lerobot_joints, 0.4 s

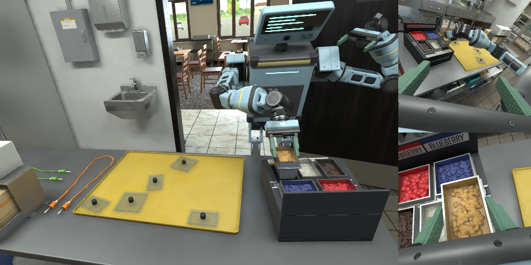R joints 101 18 -75 72 -137 69 53, 726 -95 198, 72 5 -69, 5 -100 -1, 66. L joints 53 67 49 139 -53 86 33, 235 285 481, 61 -73 -30, -72 -67 19, 110. Torso joints 464. Base. Camera 1447 -290 653, -89 -13 -44, -11 99 -7
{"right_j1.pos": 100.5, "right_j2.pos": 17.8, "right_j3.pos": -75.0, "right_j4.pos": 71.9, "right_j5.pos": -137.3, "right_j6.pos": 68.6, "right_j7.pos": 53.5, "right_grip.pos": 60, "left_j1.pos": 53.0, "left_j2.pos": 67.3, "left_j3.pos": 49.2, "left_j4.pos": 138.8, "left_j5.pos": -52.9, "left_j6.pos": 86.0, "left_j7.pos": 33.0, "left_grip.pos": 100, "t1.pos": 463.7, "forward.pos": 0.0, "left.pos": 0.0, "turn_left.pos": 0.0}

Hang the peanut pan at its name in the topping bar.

{"right_j1.pos": 98.0, "right_j2.pos": 17.7, "right_j3.pos": -75.9, "right_j4.pos": 71.3, "right_j5.pos": -138.6, "right_j6.pos": 66.9, "right_j7.pos": 53.9, "right_grip.pos": 51, "left_j1.pos": 53.0, "left_j2.pos": 67.2, "left_j3.pos": 49.2, "left_j4.pos": 138.8, "left_j5.pos": -52.9, "left_j6.pos": 86.0, "left_j7.pos": 33.0, "left_grip.pos": 100, "t1.pos": 463.8, "forward.pos": -0.1, "left.pos": 0.1, "turn_left.pos": 0.0}
